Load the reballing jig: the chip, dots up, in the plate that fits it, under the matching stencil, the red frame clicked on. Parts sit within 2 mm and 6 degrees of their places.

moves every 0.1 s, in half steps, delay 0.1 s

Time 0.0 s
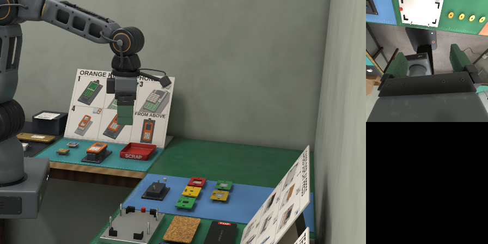C514 R465589629499600500509500400094e387523655

hold
R500494500
R500480500e500482500
R500464500e500464500
R500454500e500456500
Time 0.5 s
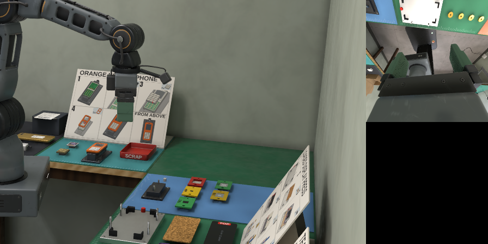C514 R466585629499600500509500400094e386519655

R500450500e500458500
R500454500e500460500
R500462500e500460500
R500474500e503460499
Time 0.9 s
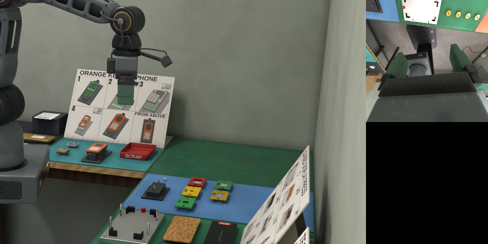C514 R465575629499600500509500400094e386510655

Re503476499
hold
hold
hold
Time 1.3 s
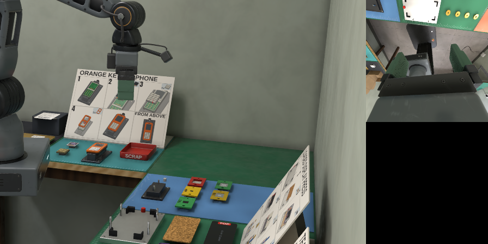C514 R465574629499600500509500400094e387507655

hold
B500500501
B500500505
B500500514
B500500524
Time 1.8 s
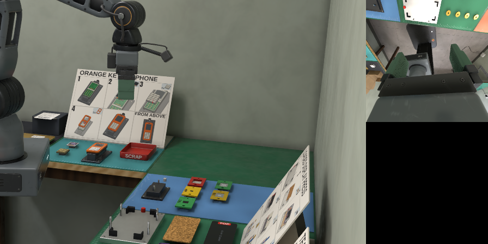C514 R466574630499600500510500401094e387507655

B500500534
B500500542
B500500549
R501500503 B500500556
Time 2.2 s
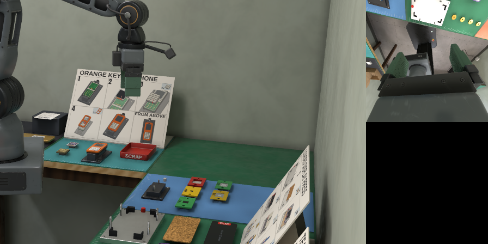C514 R468574644499600500523500403094e387507658

B500500563
B500500568
B500500573
B500500576
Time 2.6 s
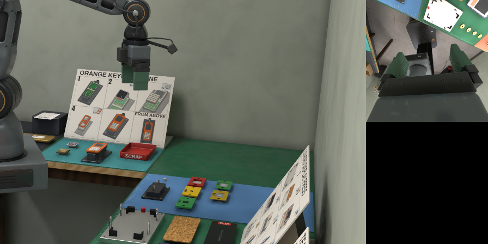C514 R469574666499600500543500410094e386507663

B500500579
B500500580
B500500581
B500500580
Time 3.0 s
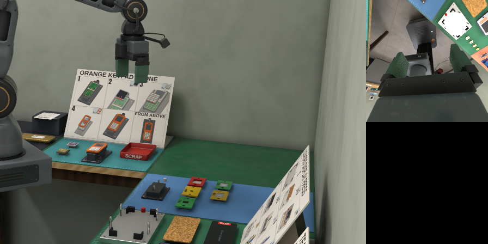C514 R464574689499600500561500421094e384507667

B500500578
B500500575
B500500571
B500500566
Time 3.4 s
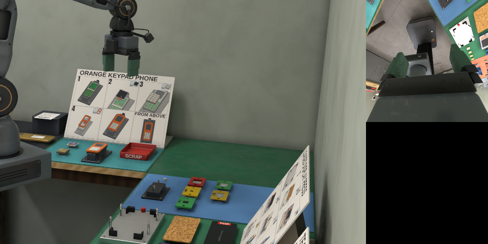C514 R454574712499600500578500437094e381507672

B500500560
B500500553
B500500545
B500500537
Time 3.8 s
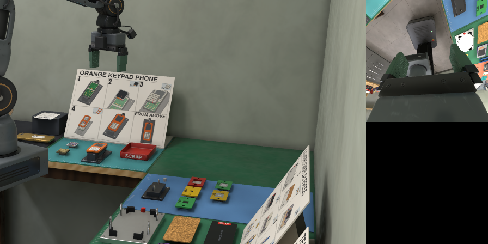C514 R443574727499600500588500452094e378507676

R501498498 B500500528
B500500520
B500500511
B503500503
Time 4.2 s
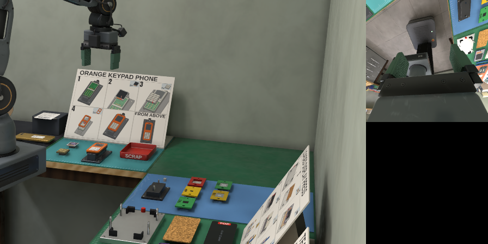C514 R437573733499600500591500459094e376507677

B513500499
R502502501 B527500499
B540500499
B549500500
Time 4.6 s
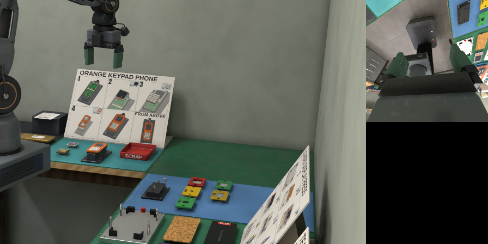C514 R440573740499600500591500459094e378507682

B556500500
B560500501
R501500503 B560500501
B556500501
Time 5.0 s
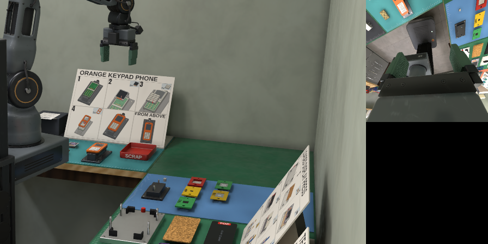C514 R450574763499600500591500459094e388507704

B549500500
B539500500
B526500500
B512500500
